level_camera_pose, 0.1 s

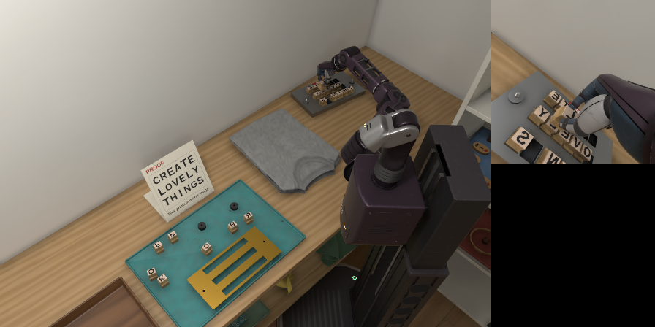R 319 1155 1413, 0 100 -1, -59 0 81, 6, tips 13 25 105, 13 51 106, 5 37 55, -8 36 48, -18 34 44. Base. Camera 1246, 0 76 65, 100 -1 0
R580789603500600499441500581006t500500500i500500500m500500500r500500500l500500500 B500500500

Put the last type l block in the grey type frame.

R594789613501600500445500583000t501510498i501490497
